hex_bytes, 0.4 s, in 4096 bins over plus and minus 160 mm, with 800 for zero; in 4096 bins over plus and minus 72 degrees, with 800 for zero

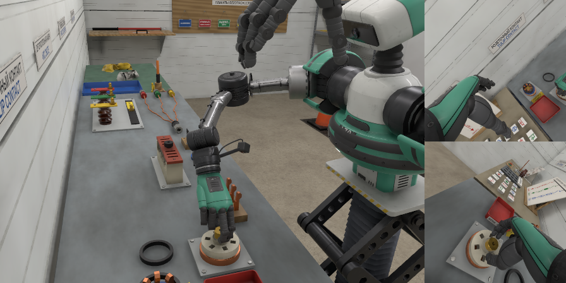R 31 519 696, -1 100 0, 31 0 -95, 41, tips 15 18 124, 23 75 125, 7 75 125, -10 40 66, -22 39 60. L 100 65 431, 0 100 1, 99 0 12, 96, tips 15 12 123, 21 -106 124, 4 -106 125, -13 -107 122, -28 -104 102. Base. Camera 591, 1 39 92, 100 -2 0

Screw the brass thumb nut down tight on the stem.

8008008007FD80231190E7FF80E80080080C800800800800800800800800800800800800800800800800000800800800800800800800800800800800800800800800800800800
